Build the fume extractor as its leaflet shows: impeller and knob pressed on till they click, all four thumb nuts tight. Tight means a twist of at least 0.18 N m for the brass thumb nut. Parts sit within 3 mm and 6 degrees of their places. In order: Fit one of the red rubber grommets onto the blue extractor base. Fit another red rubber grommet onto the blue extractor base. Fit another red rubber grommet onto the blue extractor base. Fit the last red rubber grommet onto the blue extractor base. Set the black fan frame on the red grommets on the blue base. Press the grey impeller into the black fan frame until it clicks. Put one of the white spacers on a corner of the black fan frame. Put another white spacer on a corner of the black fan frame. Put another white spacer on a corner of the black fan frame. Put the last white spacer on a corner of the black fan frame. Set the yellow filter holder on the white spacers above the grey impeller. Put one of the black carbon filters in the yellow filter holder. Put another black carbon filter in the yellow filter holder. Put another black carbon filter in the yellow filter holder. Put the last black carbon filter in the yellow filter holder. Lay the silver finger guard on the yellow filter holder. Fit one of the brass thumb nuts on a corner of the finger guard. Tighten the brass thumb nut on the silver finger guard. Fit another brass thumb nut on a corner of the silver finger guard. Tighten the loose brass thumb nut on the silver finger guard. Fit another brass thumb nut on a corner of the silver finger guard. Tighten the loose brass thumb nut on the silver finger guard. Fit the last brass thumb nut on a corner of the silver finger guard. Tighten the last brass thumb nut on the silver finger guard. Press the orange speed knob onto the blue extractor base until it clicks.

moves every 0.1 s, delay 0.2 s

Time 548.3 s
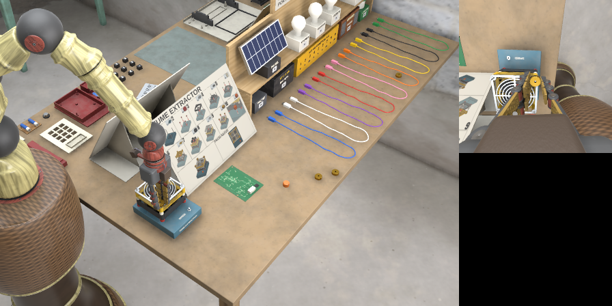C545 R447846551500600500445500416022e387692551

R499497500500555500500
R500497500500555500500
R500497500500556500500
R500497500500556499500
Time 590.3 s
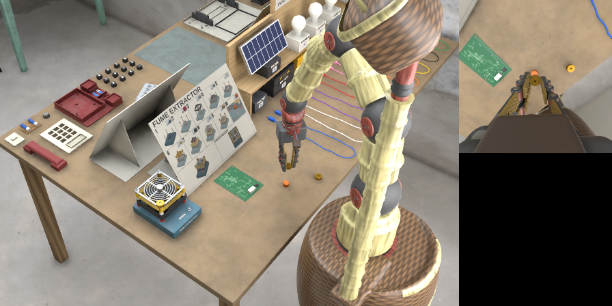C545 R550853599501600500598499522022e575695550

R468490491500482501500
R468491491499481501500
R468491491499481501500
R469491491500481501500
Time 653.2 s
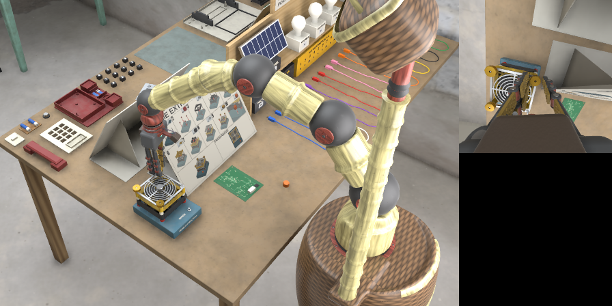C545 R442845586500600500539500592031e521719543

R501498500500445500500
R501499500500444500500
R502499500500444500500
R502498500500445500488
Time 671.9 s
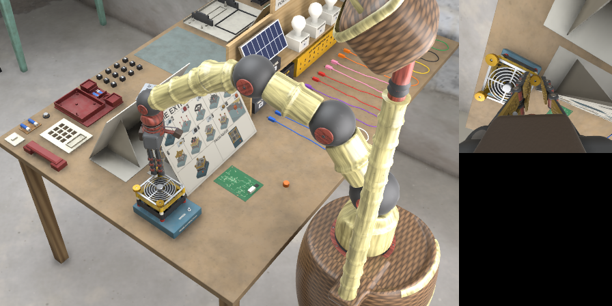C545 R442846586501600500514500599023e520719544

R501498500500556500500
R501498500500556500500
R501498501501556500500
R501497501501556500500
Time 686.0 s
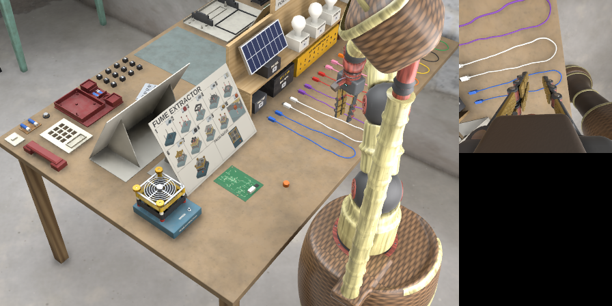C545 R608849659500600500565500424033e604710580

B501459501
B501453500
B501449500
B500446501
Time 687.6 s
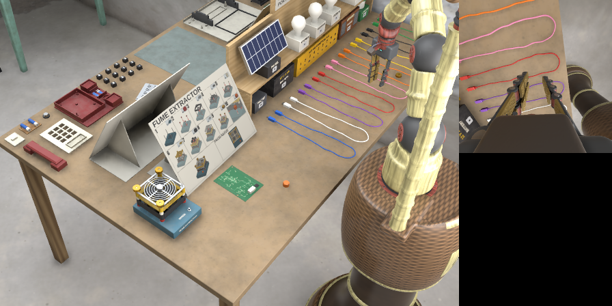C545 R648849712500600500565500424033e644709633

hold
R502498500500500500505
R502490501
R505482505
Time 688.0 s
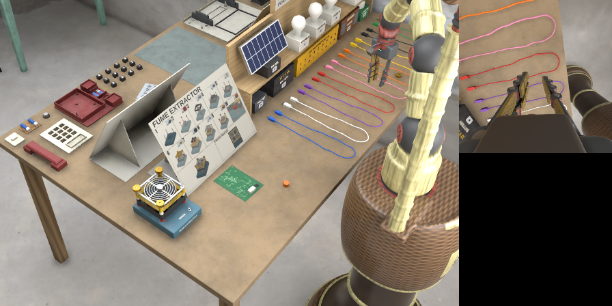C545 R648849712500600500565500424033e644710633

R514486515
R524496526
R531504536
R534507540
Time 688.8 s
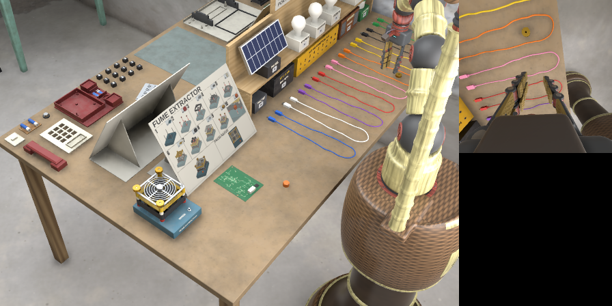C545 R664848733500600499565499424038e653722644

R533508537
R530509533
R520511523
R510513512
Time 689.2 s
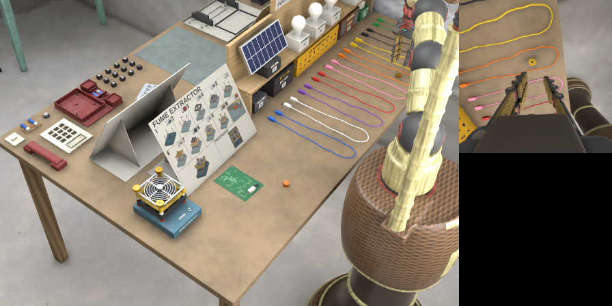C545 R681852752500600499566499424038e661742655

R503508503
hold
hold
hold
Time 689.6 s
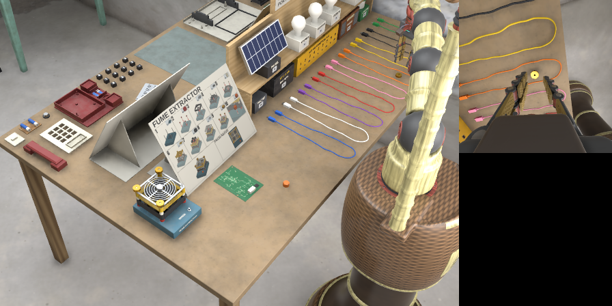C545 R685857757500600499565500424038e664755659

hold
hold
R498505498
R497513497
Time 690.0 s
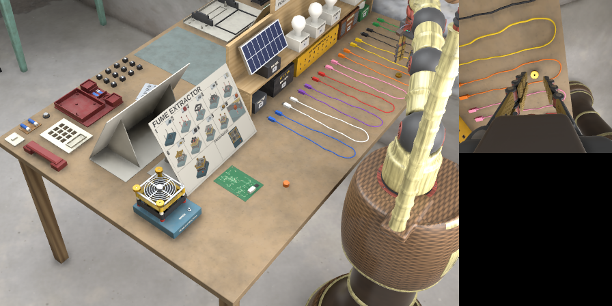C545 R685857757500600500565500424038e664754659

R496522497
R496525498
R497525497
R499520497
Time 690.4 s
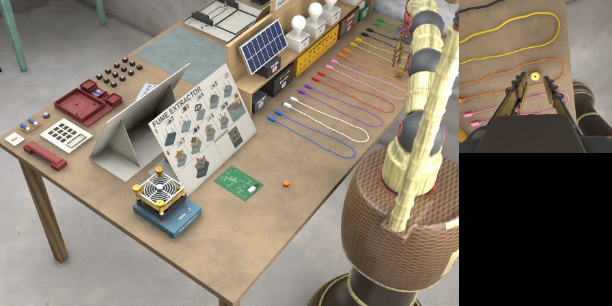C545 R684865757500600500566500424038e663758660

R500512498
R500506498
R500501499
R500499498
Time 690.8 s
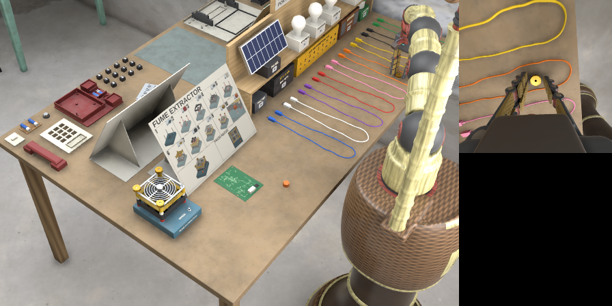C545 R683873757500600500566500424038e663764661

hold
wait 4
R500497497
hold
hold
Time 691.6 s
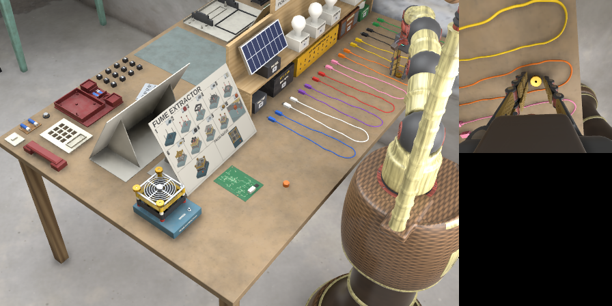C545 R683874757500600500566500424038e663764661

hold
R500498498500500500473
hold
hold
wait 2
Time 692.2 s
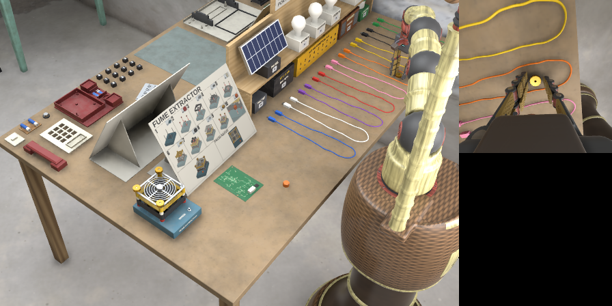C545 R683874757500600500566500424038e663764661

hold
hold
hold
hold
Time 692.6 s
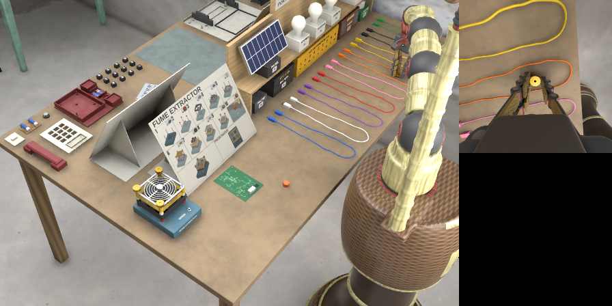C545 R683874757500600500566500424023e663764661

hold
hold
hold
R499488497
R496478495500499500500
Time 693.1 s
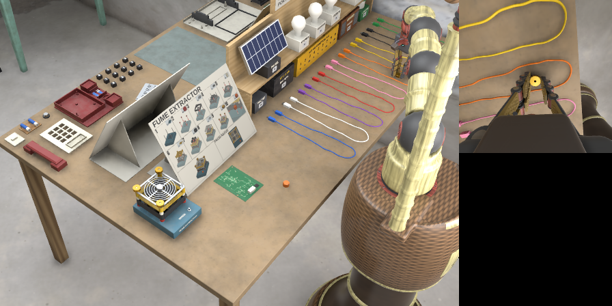C545 R683874757500600500566500424022e663764661

R487473489500494500500
R478478479500489500500
R470484472500485500500
R464487468499482501500
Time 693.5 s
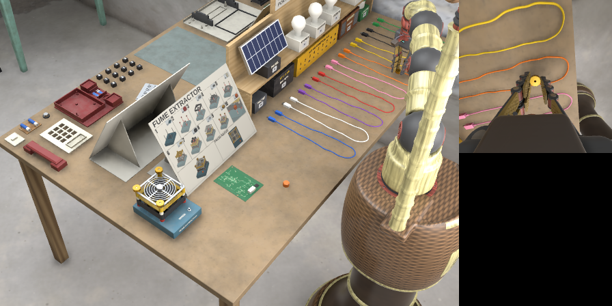C545 R681867755500600500568500427022e662755659

R461491467499480501500
R462491467499480500500
R462491466499481500500
R462490466499481501500
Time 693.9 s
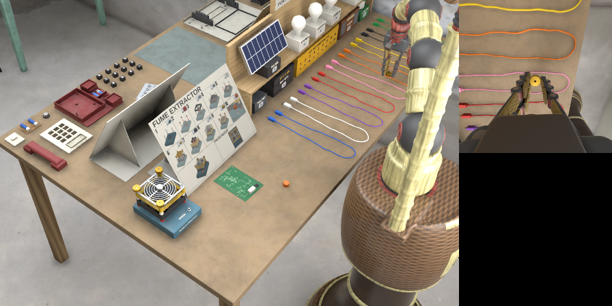C545 R666862742500600501585500447022e654737653

R462490466499481501500
R462490467499481500500
R461490467499481500500
R462491467499481501500
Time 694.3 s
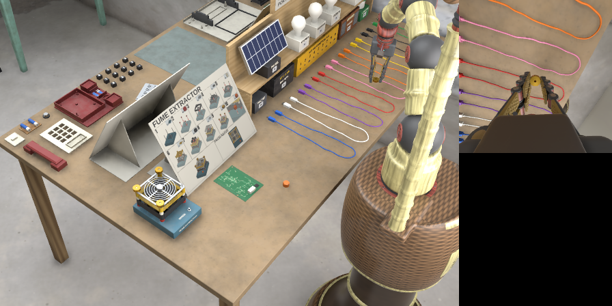C545 R649859728500600501596500474022e645724645

R462491467500481501500
R462491467500481500500
R462490467499481500500
R462490466499481501500
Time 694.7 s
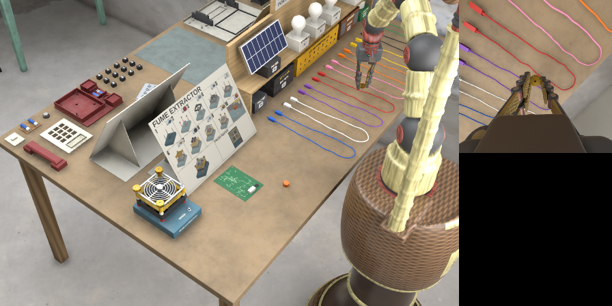C545 R633856714500600501600500502022e637715637

R462490467499481501500
R462491467499481500500
R462491467499481500500
R462491467500481501500
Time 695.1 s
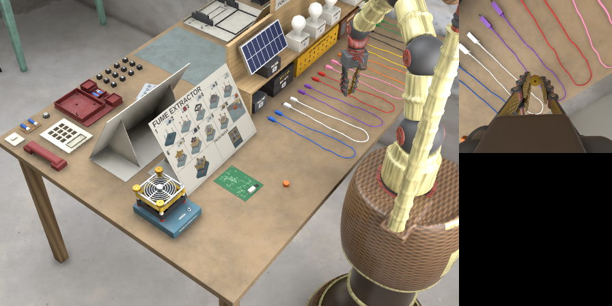C545 R616853700500600501595500531022e628707628

R462491467500481501500
R462490467499480501500
R462490467499480500500
R462491467499481500500
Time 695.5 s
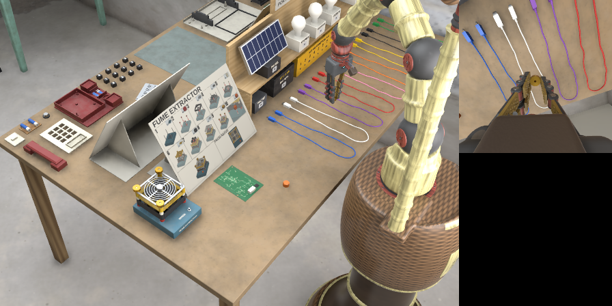C545 R599850686500600501582499557022e620701619

R461491467499481501500
R461491467499481501500
R462491467500481501500
R462491467499481501500
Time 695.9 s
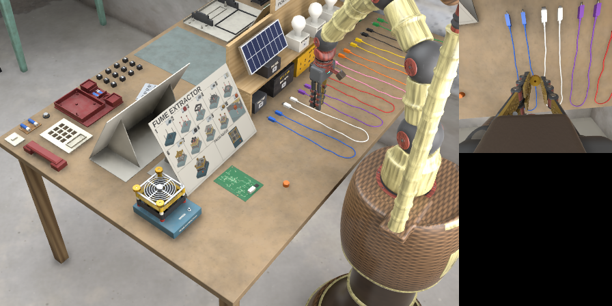C545 R582846671501600500562499578022e613697610

R462490467499481501500
R462491467499481500500
R462492467499481500500
R462491468499481501500
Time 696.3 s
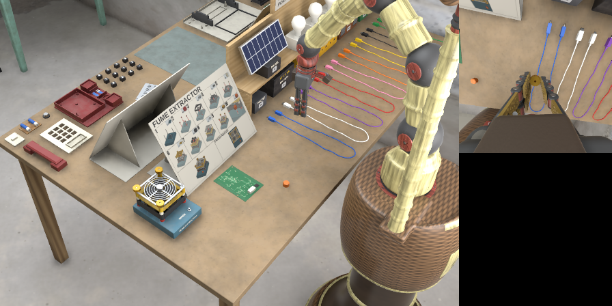C545 R568843659500600501540499591022e606694601

R462490468500481501500
R462490468500481501500
R461491468499481501500
R462491469499481501500
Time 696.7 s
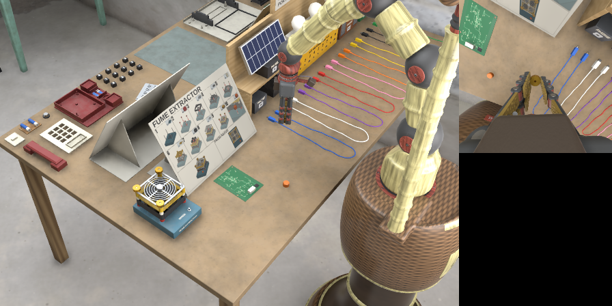C545 R551840645501600500513499599022e600693593

R462491469499481501500
R462491468499480501500
R462491468499480501500
R462491469499481500500
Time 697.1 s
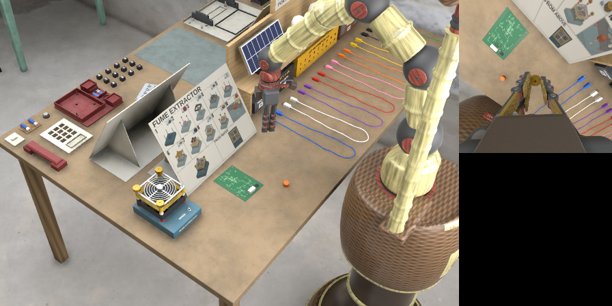C545 R532837629500600501480499598022e593692587

R462490469499481500500
R462491469499481501500
R463491469500481501500
R463491469500481501500
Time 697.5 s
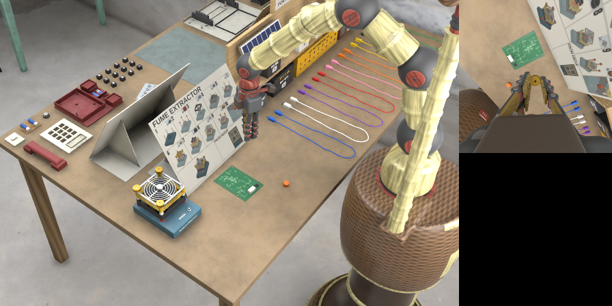C545 R518834616501600500456500590022e586694581

R463491468499481501500
R463491468499481501500
R463491469499481501500
R463491469499481501500
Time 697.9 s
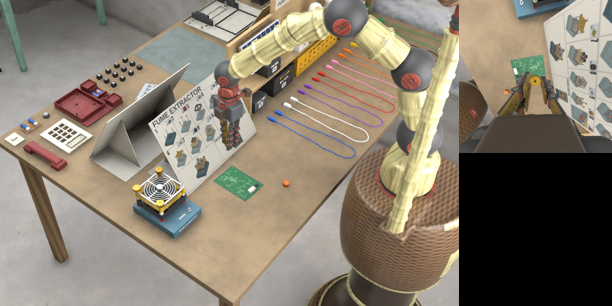C545 R499830600501600501429500570022e578696575

R463490469500481501500
R463491468500481501500
R463491468500481501500
R464492470499481501500
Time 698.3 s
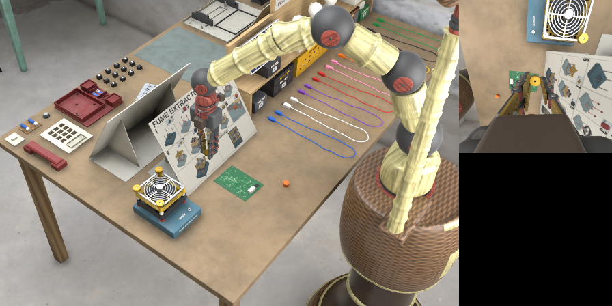C545 R482827586501600500412500547022e569701569

R469496474499483501500
R477502480499487501500
R488510488500493501500
R496513495
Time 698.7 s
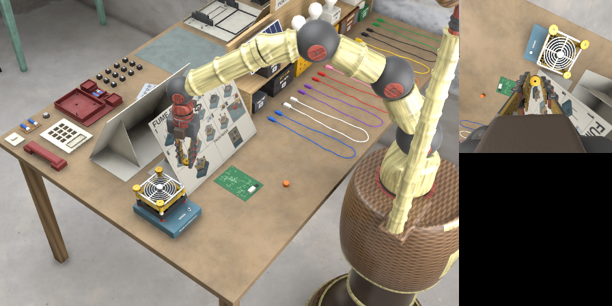C545 R466825573500600500402500521022e560707563

R500508499
R501501500
hold
hold
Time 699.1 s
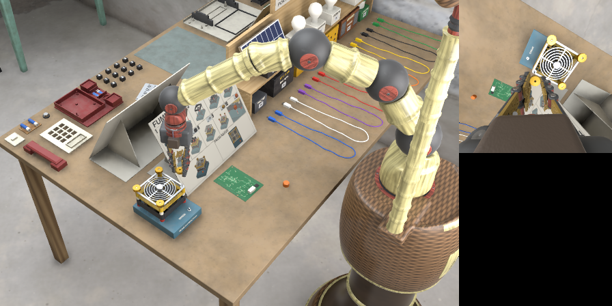C545 R462830569500600500401500515022e556711562

hold
hold
hold
R503498502
R503498503
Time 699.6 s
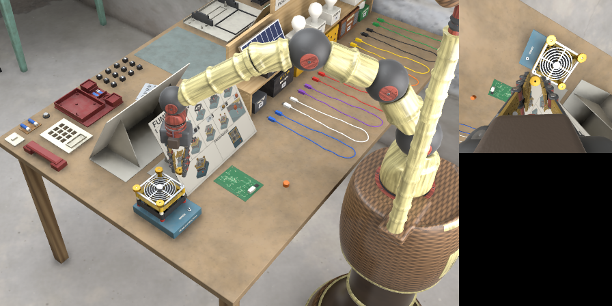C545 R462830569500600500401500515022e556711562

hold
hold
hold
R502505499
R503512499
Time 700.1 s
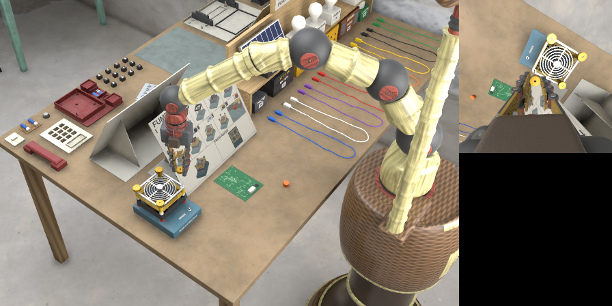C545 R462830570500600500401500515022e556711562

R503517499
R502516499
R503515499
R503513499
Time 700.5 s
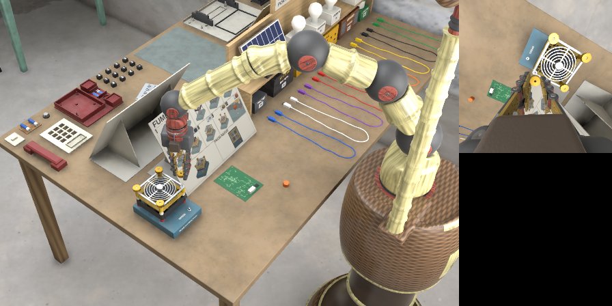C545 R463835570500600500401500515022e555713562

R503510499
R502508500
R502506500
R501504500
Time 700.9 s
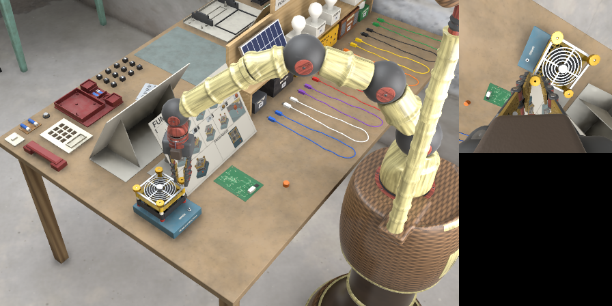C545 R463842569500600500401500515022e553716562

R502502500
hold
hold
hold
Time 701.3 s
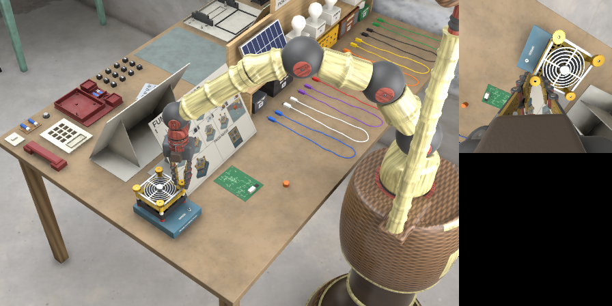C545 R463844569500600501401500515022e552717562

R502500500
R502503500499503500500
R501502500499522500500
R502500500500543500500
R502500499500552500500
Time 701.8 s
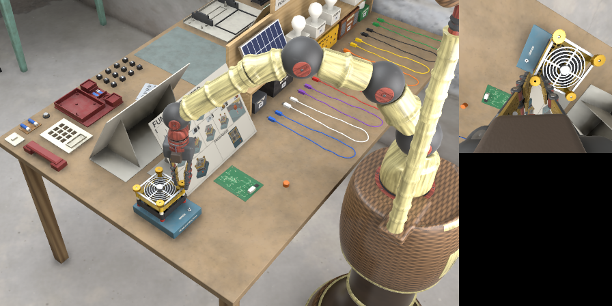C545 R463845569499600500401499515022e552718562

R502500499500553500500
R502500499500554500500
R501500499499554500500
R501500499499554500500
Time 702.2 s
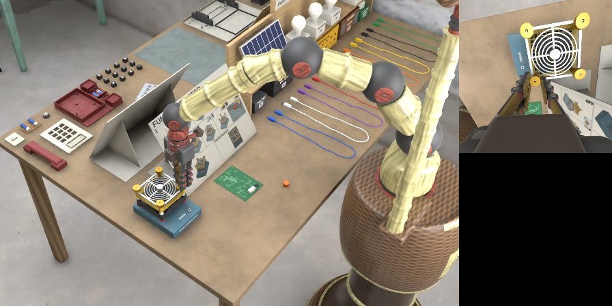C545 R463845570500600501436499577022e552718562

R501500499500554500500
R501500499500554500500
R501500499500553501500
R501499499500553501500
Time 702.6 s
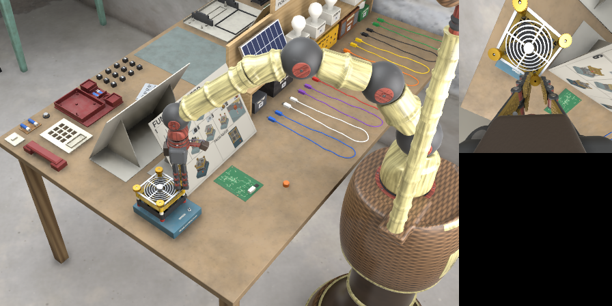C545 R463845570500600500511499599022e551719562

R501499499500554501500
R501499500500554501500
R501499500500554501500
R501499500500554501500
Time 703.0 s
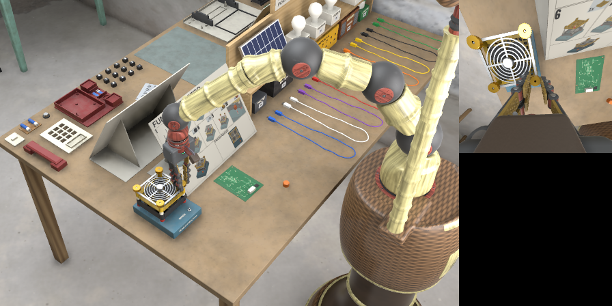C545 R463845569500600500572499569022e552718562

R501499500500554501500
R501499500500554501500
R501499500500554501500
R501499500500554501500
